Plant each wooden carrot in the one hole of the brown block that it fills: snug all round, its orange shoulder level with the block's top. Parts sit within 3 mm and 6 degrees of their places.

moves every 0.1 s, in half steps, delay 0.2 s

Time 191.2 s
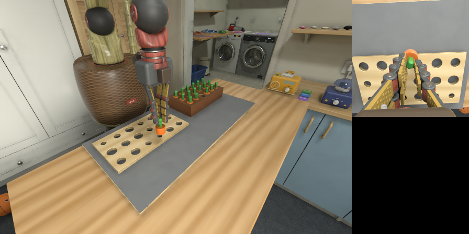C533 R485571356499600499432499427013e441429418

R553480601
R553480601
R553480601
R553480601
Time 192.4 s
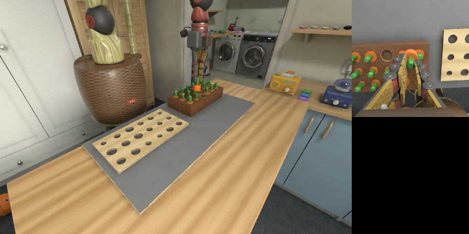C533 R521560419499600499432498427013e451419451

R520544542
R508536516
R499518503
R497504499
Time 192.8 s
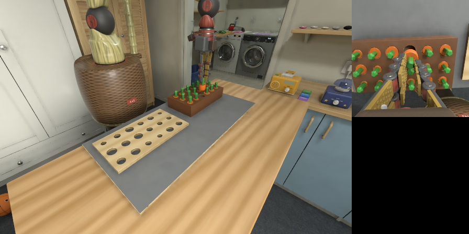C533 R528567431499600499432499427013e458422455

hold
hold
hold
hold
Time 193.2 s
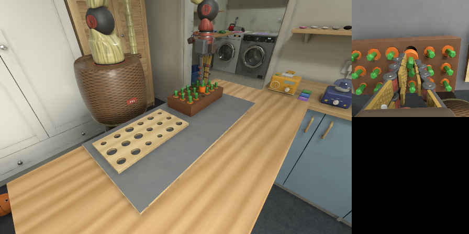C533 R528569431499600500432500427013e459423455

R496496498
R495496496
hold
hold
hold
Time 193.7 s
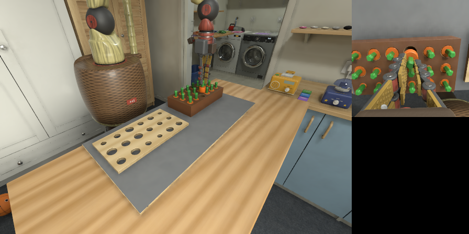C533 R528569431499600500432499427013e459423455

R498508501
R497518502
R497522502
R497518499
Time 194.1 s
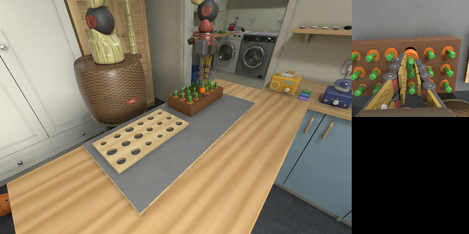C533 R528571431499600500432499427013e460424454

R497520499
R496522500
R496528500
R497528499501500497516
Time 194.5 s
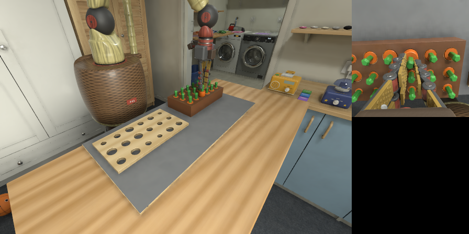C533 R528576431499600500432499427013e463426454

R497522499
R497510499
Re502518499
hold
